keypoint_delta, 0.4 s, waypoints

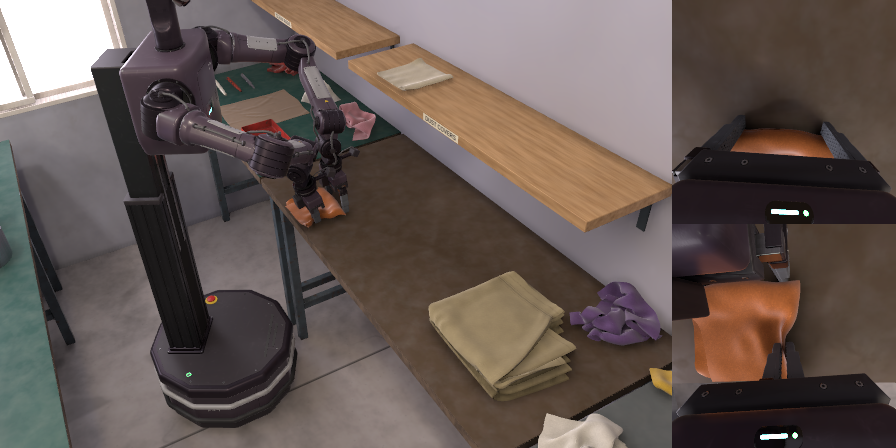R -140 1159 1609, 15 97 18, 47 9 -88, 6. L -74 1163 1705, 7 100 3, 43 0 -90, 110. Base. Camera 1176, -4 59 80, 100 7 0

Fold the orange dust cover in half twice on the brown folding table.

R497500505502501497506500489 L499503500500500496497499504 B500500500
